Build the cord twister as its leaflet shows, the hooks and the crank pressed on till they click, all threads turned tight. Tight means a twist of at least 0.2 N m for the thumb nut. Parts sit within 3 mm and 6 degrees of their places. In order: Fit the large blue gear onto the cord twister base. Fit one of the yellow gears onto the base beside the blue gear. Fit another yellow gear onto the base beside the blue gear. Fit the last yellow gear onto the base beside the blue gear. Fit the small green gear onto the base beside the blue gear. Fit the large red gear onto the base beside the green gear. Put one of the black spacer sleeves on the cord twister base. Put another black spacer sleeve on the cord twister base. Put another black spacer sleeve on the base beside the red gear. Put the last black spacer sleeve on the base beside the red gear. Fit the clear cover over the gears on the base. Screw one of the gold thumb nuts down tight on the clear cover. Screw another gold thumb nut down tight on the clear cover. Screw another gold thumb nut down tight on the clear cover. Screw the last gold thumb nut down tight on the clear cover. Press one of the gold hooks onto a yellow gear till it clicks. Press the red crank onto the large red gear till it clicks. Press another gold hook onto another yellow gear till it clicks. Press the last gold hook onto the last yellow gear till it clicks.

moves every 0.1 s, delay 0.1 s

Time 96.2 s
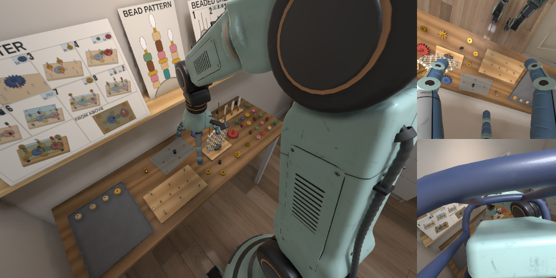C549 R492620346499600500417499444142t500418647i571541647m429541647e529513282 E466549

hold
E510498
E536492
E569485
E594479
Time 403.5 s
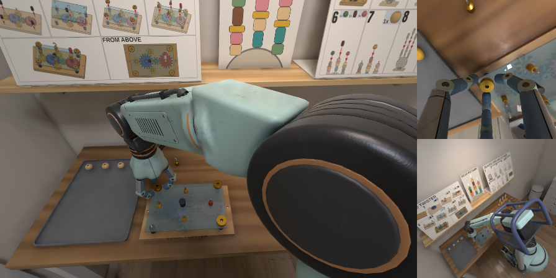C542 R463616322500600500556500417035t500474647i522513647m478513646e525529266 E497542

hold
Rt500506500i495498500m504498500
hold
Rt500506500i495497500m504498500
Rt500506500i495497500m504498500
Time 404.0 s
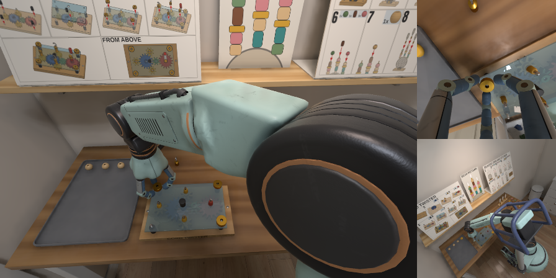C542 R463616322500600500557500418027t500479647i518511647m481511646e525529266 E497542

Rt500506500i500499500
Rt500501499m504498500
Rt500506497i493495496m505497497
Rt500510495i487492494m510494495
R500500500500504500500t500511495i486492493m511493494
R500499500500524500500m510494495
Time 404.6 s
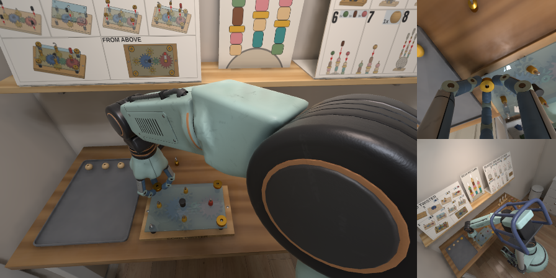C542 R463616322500600500557500418022t500482647i517510647m484510646e525529266 E497542

R500499500500547500500
R500500500500558500500t500511495i486493493m511493494
R500499500500559501500t500512494i485492492m512492493
R500499499500560501500t500513494i483491491m514491492
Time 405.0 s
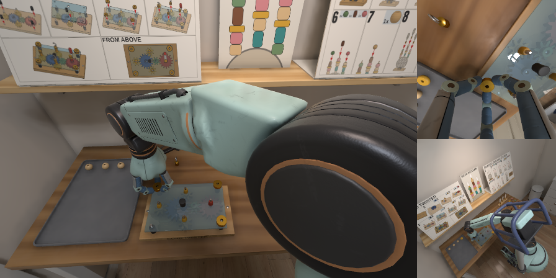C542 R463616322500600500503500400021t500482647i517510647m484510646e524529266 E497542

R500499499500559500500t500514494i482491491
R499499499500559500500
R499499500500560500500t500514493m514491492
R499499500500560500500
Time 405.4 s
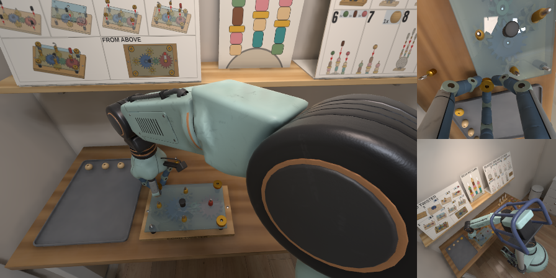C542 R463616322500600500424500435021t500482647i516509646m484509646e525529266 E497542

R499500500501560501500
R499499500501560501500
R499499500500561501500
R499500500500559501500
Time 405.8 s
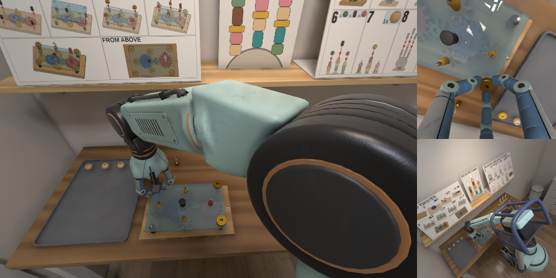C542 R463616322500600500402500521021t500482647i516509646m484509646e524529266 E497542

R499499500500558500500
R499499500500559500500
R499499500501560501500
R499499500501560501500
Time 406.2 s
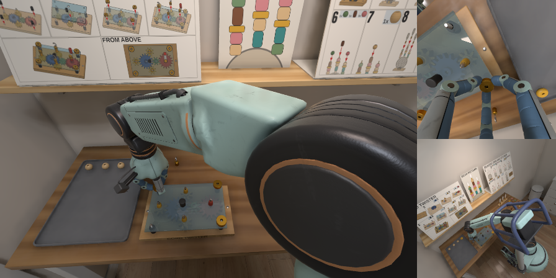C542 R463616321501600499454501589021t500482647i516509646m484509646e524529266 E497542

R499499501500560501500
R500499501500559500500
R500499501501560500500
R500499501501559500500
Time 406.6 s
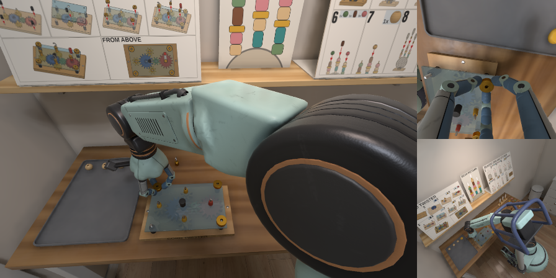C542 R463616321500600500551500586021t500482647i516510646m483509646e524529266 E497542

R500499500501560501500
R500500500500559501500
R500499500500560500500
R500499500500559500500
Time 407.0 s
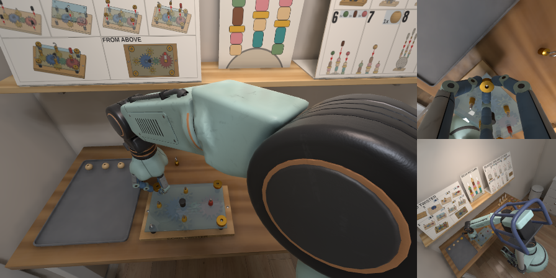C542 R463616321500600500597500524021t500483646i516510647m484509646e525529266 E497542

R500499500501556500500
R500499500500536500500i484490491m516491491
hold
R500499500500502500500t500512495i486492493m513492493
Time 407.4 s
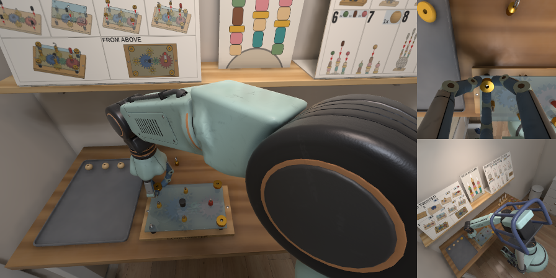C542 R463616322500600500588500453021t500483646i516510647m484510646e524529266 E497542

Rt500510496i488493494m510493494
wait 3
Rt500505498i494497497m505496497
Rt500500499i499500500m501500500
Rt500498500i502501500m498501500
Rt500496500i503502500m497502500
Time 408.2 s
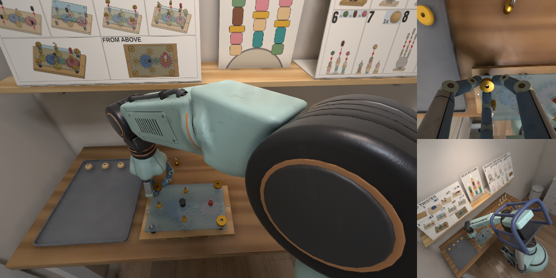C542 R463616322500600500587500451023t500481647i517510647m483510646e524529266 E497542

Rt500493500i505503500m494503500
hold
Rt500497500i502501500m498501501
hold
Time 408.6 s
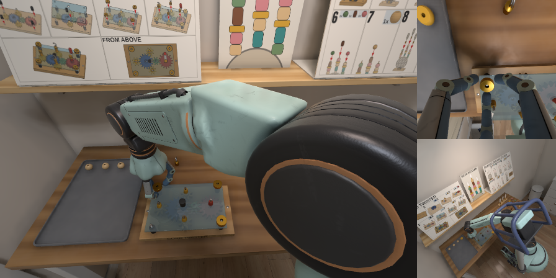C542 R463616322500600500587500451036t500474647i522513647m478513647e524529266 E497542

R500501500500487500500m501499500
R500500500500465500500
R500500500500449500500
R500500500500444500500
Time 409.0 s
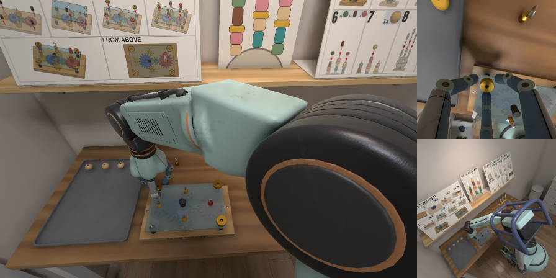C542 R463616322500600500599500484035t500475647i522513647m478513647e524529266 E497542

R500500500500445500500
R500500500500443499500
R500500500500444499500
R500500500499443499500
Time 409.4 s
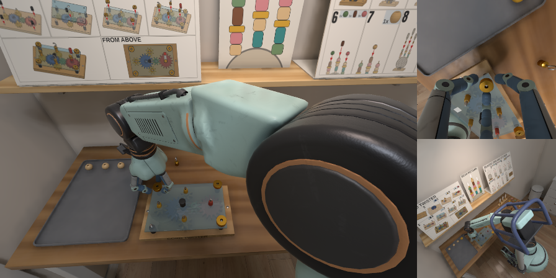C542 R463616322500600500577500564034t500475647i522513647m478512647e525529266 E497542

R501500500499444500500
R500500500500443500500
R500500500500444500500
R500500500500443499500
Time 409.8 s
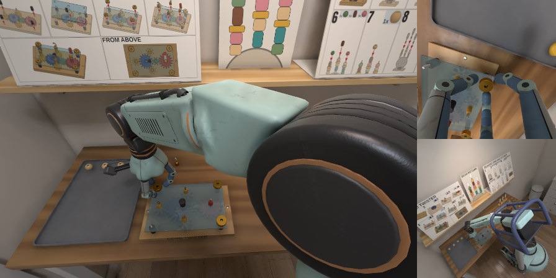C542 R463616322500600500492500600034t500475647i522513647m478512647e525529266 E497542

R500500500500444499500
R500500499499444500500
R500500500499443500500
R500500500500444499500
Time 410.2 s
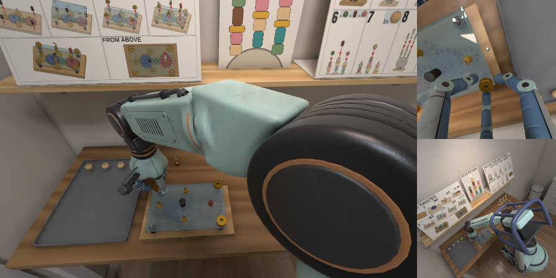C542 R463616322500600500420500560034t500475647i522513647m478512647e525529266 E497542

R500500500500444499500
R500500500500444500500
R500500500500443500500
R500500500500444499500
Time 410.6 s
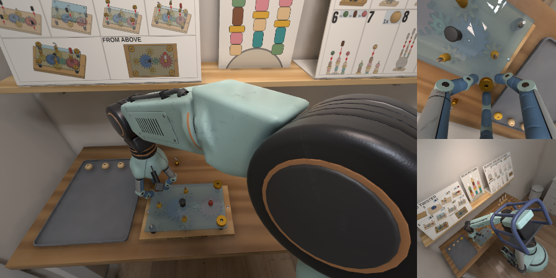C542 R463616322500600500401500489034t500475647i522513647m478512647e525529266 E497542

R500500500500457499500
R500500500500479500500
hold
hold
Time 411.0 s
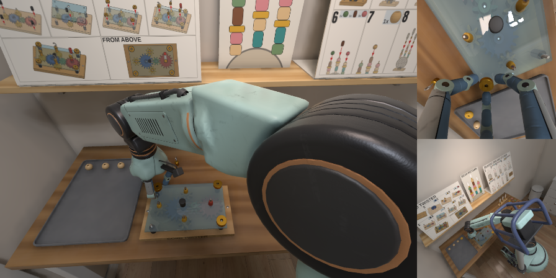C542 R463616322500600500418500443034t500475647i522513647m478512647e525529266 E497542

Rt500506500i495497500m504498500
hold
Rt500506500i495497500m504497500
Rt500506500i494497500m504497500
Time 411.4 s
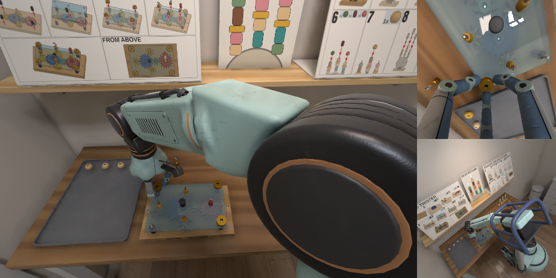C542 R463616322500600500418500443025t500480647i518510647m482511647e525529266 E497542

Rt500500499i498499499m504497500
Rt500502499i498498499m501500500
Rt500509496i489493494m509495495
Rt500516493i481489490m517491490
R500500500500504500500t500518491i478488487m519489488
